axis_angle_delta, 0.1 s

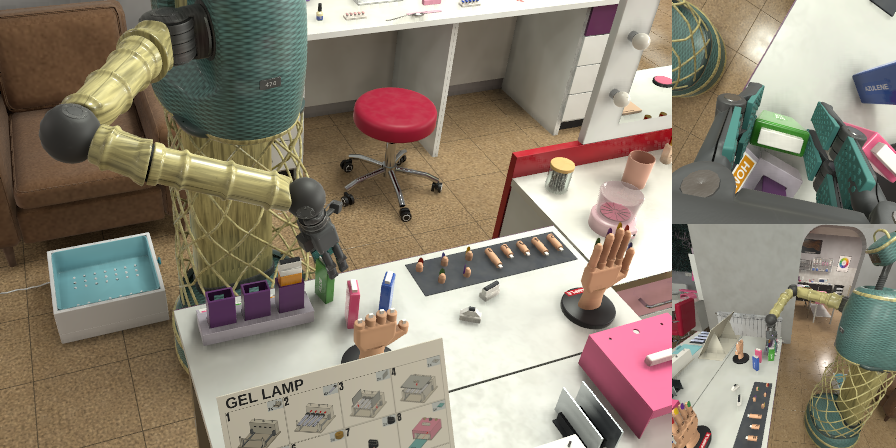R 671 -70 113, -5 33 -94, 99 11 -1, 49. Camera 1765 -725 1258, -66 40 -63, 49 87 5

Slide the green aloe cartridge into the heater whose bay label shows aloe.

position: 0.0 0.0 0.2; rotation: 0.09 -0.14 -0.99 0.3; gripper: 4.5
